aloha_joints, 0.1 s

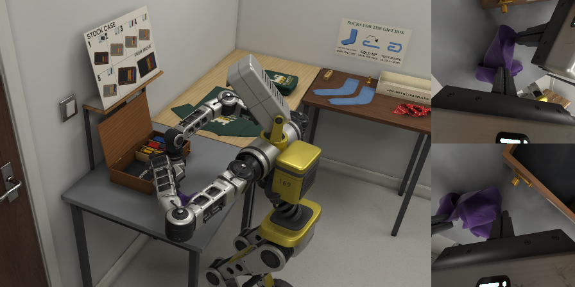R joints 101 -17 -103 69 108 -77 24, 366 169 62, -4 3 -100, 85 -52 -5, 2. L joints 107 91 -105 134 109 -69 24, 305 242 97, 8 -46 -88, -29 -86 42, 2. Torso joints 322. Base. Camera -529 1288 1199, 45 -71 -55, -82 -57 6
[1.865, 1.591, -1.835, 2.342, 1.894, -1.212, 0.426, 0.02, 1.757, -0.299, -1.803, 1.211, 1.887, -1.350, 0.426, 0.02, 0.322, 0.000, 0.000, 0.000]

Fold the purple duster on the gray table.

[1.926, 1.484, -1.745, 2.321, 1.980, -1.278, 0.397, 0.00, 1.820, -0.206, -1.728, 1.279, 1.912, -1.431, 0.328, 0.00, 0.322, 0.000, 0.000, 0.000]
